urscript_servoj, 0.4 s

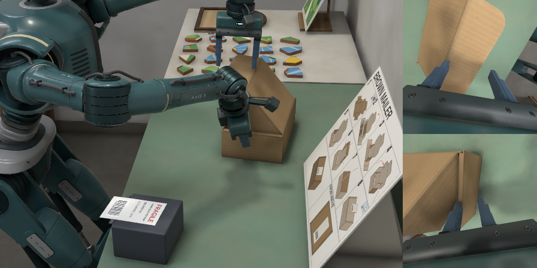R joints 102 43 -108 93 113 -52 35, 531 -119 78, 16 49 -86, 16 -87 -47, 31. L joints 105 11 -85 69 104 -104 -27, 502 31 208, -5 0 -100, -100 -5 5, 78. Torso joints 337. Base. Camera 564 -1488 814, -9 88 -47, 100 9 -1
servoj([1.7789, 0.7519, -1.8828, 1.6275, 1.9784, -0.9119, 0.6126]) # right
rq_move(184) # right
servoj([1.8357, 0.2003, -1.4799, 1.1966, 1.8145, -1.8217, -0.4786]) # left
rq_move(74) # left
set_torso([0.337])
set_base([0.000, 0.000, 0.0000])

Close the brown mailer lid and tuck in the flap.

servoj([1.7689, 0.7474, -1.8876, 1.6240, 1.9698, -0.9038, 0.6134]) # right
rq_move(185) # right
servoj([1.8204, 0.1465, -1.4831, 1.0615, 1.7720, -1.8335, -0.7219]) # left
set_base([0.000, 0.000, -0.0003])
